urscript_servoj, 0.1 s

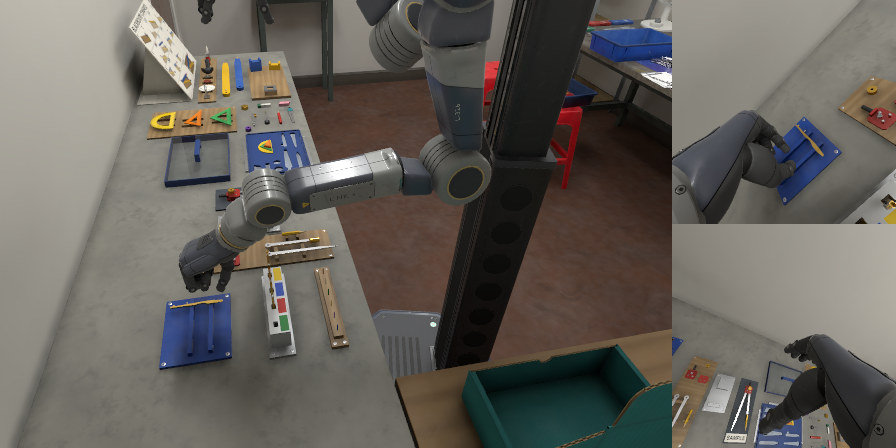R joints -77 65 53 116 -64 -98 -19, 427 -43 469, 0 0 -100, 100 0 0, 96, tips 15 -12 123, 21 106 124, 4 106 125, -13 107 122, -28 104 102. L joints 11 -4 7 89 14 -49 -21, 445 281 98, 2 -1 -100, -100 -4 -2, 5, tips 15 -32 124, 15 -61 126, 7 -44 74, -9 -40 66, -22 -39 59. Torso joints 766. Base. Camera 187 850 700, 5 -78 -62, -100 -7 0
servoj([-1.3467, 1.1402, 0.9197, 2.0200, -1.1157, -1.7141, -0.3320]) # right
rq_move(0) # right
set_thumb([0.015, -0.012, 0.123]) # right
set_index([0.021, 0.106, 0.124]) # right
set_middle([0.004, 0.106, 0.125]) # right
set_ring([-0.013, 0.107, 0.122]) # right
set_little([-0.028, 0.104, 0.102]) # right
servoj([0.1930, -0.0772, 0.1201, 1.5612, 0.2436, -0.8467, -0.3699]) # left
rq_move(242) # left
set_thumb([0.015, -0.032, 0.124]) # left
set_index([0.015, -0.061, 0.126]) # left
set_middle([0.007, -0.044, 0.074]) # left
set_ring([-0.009, -0.040, 0.066]) # left
set_little([-0.022, -0.039, 0.059]) # left
set_torso([0.766])
set_base([0.000, 0.000, 0.0000])

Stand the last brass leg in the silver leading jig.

servoj([-1.3472, 1.1401, 0.9195, 2.0209, -1.1160, -1.7145, -0.3321]) # right
servoj([0.1521, -0.0394, 0.0221, 1.5195, -0.1168, -0.8278, 0.2171]) # left
rq_move(243) # left
set_little([-0.021, -0.039, 0.059]) # left
set_base([0.000, 0.000, -0.0001])
